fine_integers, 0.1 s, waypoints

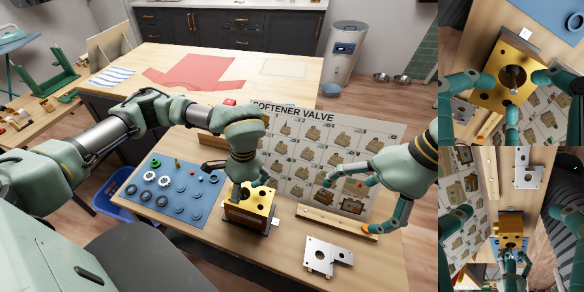R 516 -177 242, -8 26 -96, -97 20 14, 110, tips 0 -63 147, 55 31 147, -55 31 147. L 439 62 139, 0 1 -100, 22 98 1, 49, tips 0 36 139, 27 -14 132, -28 -14 133. Base. Camera 178 -125 651, 49 49 -72, 64 -76 -8
51597,-17672,24228,-18841,23538,3994,10978,0,-6266,14673,5465,3137,14657,-5463,3136,14658,43938,6208,13862,3418,31205,93,4921,0,3650,13871,2653,-1428,13237,-2771,-1430,13321,0,0,0

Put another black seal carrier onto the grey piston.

51549,-17714,24259,-18766,23594,3984,10968,0,-6265,14671,5383,3086,14704,-5382,3085,14705,43100,7405,16493,3545,31156,12,5122,0,3397,13596,2875,-1595,13330,-2956,-1656,13515,-28,10,2
